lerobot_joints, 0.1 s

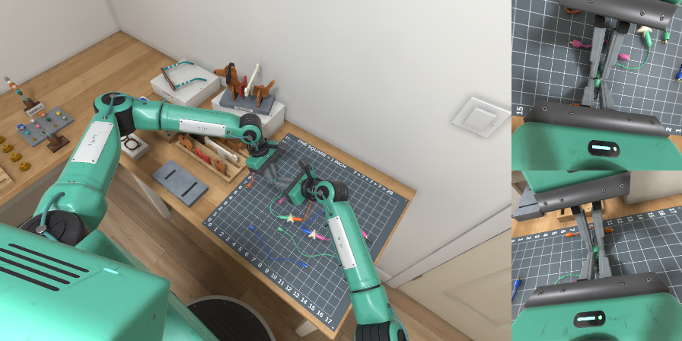R joints 46 13 -56 85 -100 59 -44, 596 127 830, 0 82 -58, 100 1 0, 9. L joints 79 46 -94 98 -83 60 -42, 596 159 828, 1 -42 -91, -100 -1 0, 11. Torso joints 590. Base. Camera 183 -135 1637, 41 37 -83, 63 -77 -3
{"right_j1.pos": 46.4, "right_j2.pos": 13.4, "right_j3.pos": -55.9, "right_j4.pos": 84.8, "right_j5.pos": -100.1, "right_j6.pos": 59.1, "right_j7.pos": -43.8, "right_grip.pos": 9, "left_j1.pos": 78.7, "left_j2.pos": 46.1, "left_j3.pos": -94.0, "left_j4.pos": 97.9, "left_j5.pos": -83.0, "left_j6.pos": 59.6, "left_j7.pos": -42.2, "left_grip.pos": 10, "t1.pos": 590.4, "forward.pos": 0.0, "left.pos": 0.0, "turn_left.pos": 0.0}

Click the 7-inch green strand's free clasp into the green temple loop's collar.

{"right_j1.pos": 46.0, "right_j2.pos": 12.5, "right_j3.pos": -55.8, "right_j4.pos": 84.4, "right_j5.pos": -99.9, "right_j6.pos": 57.9, "right_j7.pos": -44.4, "right_grip.pos": 0, "left_j1.pos": 78.2, "left_j2.pos": 45.5, "left_j3.pos": -93.4, "left_j4.pos": 97.8, "left_j5.pos": -82.0, "left_j6.pos": 58.8, "left_j7.pos": -42.5, "left_grip.pos": 0, "t1.pos": 590.4, "forward.pos": -0.1, "left.pos": 0.0, "turn_left.pos": 0.0}
